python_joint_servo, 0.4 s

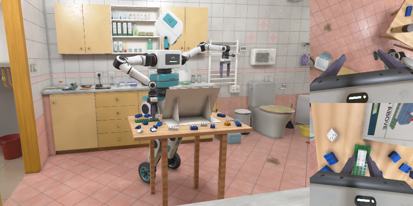R joints 81 87 -122 123 -116 57 -12, 272 -391 25, 0 0 -100, 83 -55 0, 46. L joints -22 117 18 95 114 -82 13, 417 468 306, 0 0 -100, 0 -100 0, 128. Torso joints 385. Base. Camera 1473 -1578 475, -69 70 -19, 71 70 -1
right.servo_j([1.418, 1.514, -2.130, 2.149, -2.020, 1.001, -0.212])
right.gripper.move(0.046)
left.servo_j([-0.379, 2.037, 0.312, 1.658, 1.994, -1.437, 0.219])
left.gripper.move(0.128)
torso.move(0.385)
base.move(0.000, 0.000, 0.000)

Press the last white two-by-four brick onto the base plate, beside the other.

right.servo_j([1.435, 1.544, -2.105, 2.174, -1.999, 1.040, -0.234])
